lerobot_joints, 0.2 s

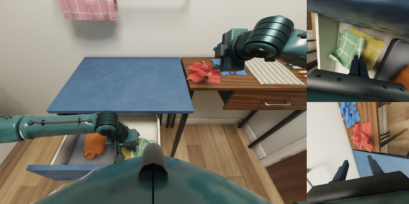R joints 86 59 -76 122 49 -76 -26, 540 -234 354, 77 0 -64, -64 0 -77, 56. L joints 59 43 -93 121 60 -67 -100, 320 87 63, 1 -25 -97, 0 97 -25, 3. Torso joints 292. Base. Head 0 48. Camera 108 0 593, 67 0 -74, 0 -100 0
{"right_j1.pos": 85.7, "right_j2.pos": 59.3, "right_j3.pos": -76.0, "right_j4.pos": 121.5, "right_j5.pos": 49.1, "right_j6.pos": -76.1, "right_j7.pos": -25.9, "right_grip.pos": 51, "left_j1.pos": 59.1, "left_j2.pos": 43.4, "left_j3.pos": -93.0, "left_j4.pos": 121.1, "left_j5.pos": 59.9, "left_j6.pos": -67.2, "left_j7.pos": -99.9, "left_grip.pos": 2, "t1.pos": 292.3, "forward.pos": 0.0, "left.pos": 0.0, "turn_left.pos": 0.0, "pan.pos": -0.1, "tilt.pos": 48.0}

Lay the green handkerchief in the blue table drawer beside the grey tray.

{"right_j1.pos": 85.7, "right_j2.pos": 59.3, "right_j3.pos": -76.0, "right_j4.pos": 121.5, "right_j5.pos": 49.1, "right_j6.pos": -76.1, "right_j7.pos": -25.9, "right_grip.pos": 51, "left_j1.pos": 59.2, "left_j2.pos": 43.0, "left_j3.pos": -93.4, "left_j4.pos": 120.8, "left_j5.pos": 59.5, "left_j6.pos": -68.5, "left_j7.pos": -99.5, "left_grip.pos": 4, "t1.pos": 292.3, "forward.pos": 0.0, "left.pos": 0.1, "turn_left.pos": 0.0, "pan.pos": -0.1, "tilt.pos": 48.0}
